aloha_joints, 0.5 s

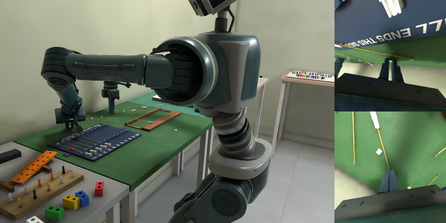R joints 71 14 -68 45 -114 89 151, 613 -161 12, 0 0 -100, -84 54 0, 1. L joints 93 29 -126 83 56 -15 -129, 623 97 16, 58 -42 -70, 59 81 -1, 9. Torso joints 349. Base. Camera -275 868 446, 46 -83 -30, -87 -49 4
[1.616, 0.510, -2.193, 1.443, 0.985, -0.265, -2.258, 0.08, 1.246, 0.246, -1.192, 0.793, -1.998, 1.555, 2.628, 0.01, 0.349, 0.000, 0.000, 0.000]

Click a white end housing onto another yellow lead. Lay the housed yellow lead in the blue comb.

[1.615, 0.506, -2.198, 1.439, 0.991, -0.264, -2.261, 0.00, 1.312, 0.283, -1.178, 0.893, -1.960, 1.658, 2.603, 0.00, 0.349, 0.000, 0.000, 0.000]
